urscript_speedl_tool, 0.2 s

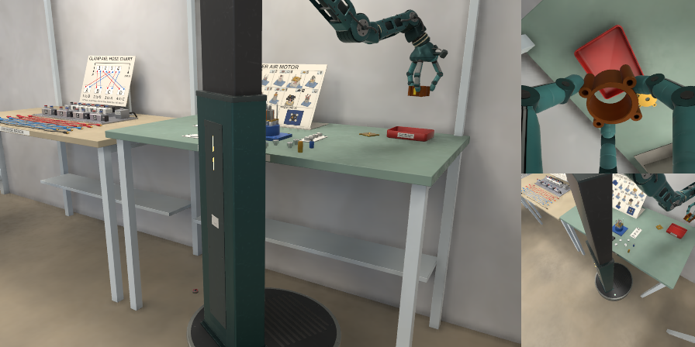R 595 123 1670, 0 100 0, -100 0 7, 58, tips 0 -39 152, 32 18 152, -31 18 152. Base. Camera 1166, 0 26 96, 100 0 0

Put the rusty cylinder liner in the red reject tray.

speedl(in_tool([0.001, 0.002, 0.025, 0.00, 0.00, 0.00]), a=5)
rq_move(181)
set_thumb([0.000, 0.000, 0.000])
set_index([0.000, 0.000, 0.000])
set_middle([0.000, 0.000, 0.000])
set_base([0.000, 0.000, 0.00])
